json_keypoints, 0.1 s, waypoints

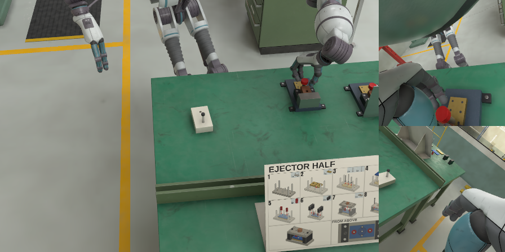R 540 -606 264, 0 0 -100, 100 0 0, 119, tips 21 -14 152, 30 130 154, 6 130 155. L 824 182 90, 1 0 -100, 94 35 1, 38, tips 22 -29 153, 33 -87 154, 9 -87 155. Base. Camera 1982 -800 1326, -65 25 -72, 39 92 -2
{"right": {"points": [540.0, -605.6, 383.9, 470.6, -605.5, 263.9, 609.6, -605.5, 264.0], "thumb": [21.3, -13.5, 151.9], "index": [30.0, 129.6, 153.6], "middle": [5.7, 130.3, 154.5]}, "left": {"points": [823.1, 182.0, 209.8, 851.2, 191.9, 90.0, 796.5, 171.8, 89.7], "thumb": [21.5, -28.5, 152.9], "index": [33.3, -87.3, 154.4], "middle": [9.3, -87.1, 154.7]}, "base": [0.0, 0.0, 0.000]}

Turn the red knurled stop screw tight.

{"right": {"points": [539.9, -605.2, 384.3, 470.5, -605.1, 264.2, 609.5, -605.2, 264.3]}, "left": {"points": [823.1, 181.9, 210.3, 838.9, 206.5, 90.4, 808.2, 157.8, 90.2], "thumb": [22.0, -28.3, 152.9], "index": [33.3, -87.3, 154.1], "middle": [9.3, -86.9, 154.7]}, "base": [0.0, -0.4, 0.000]}
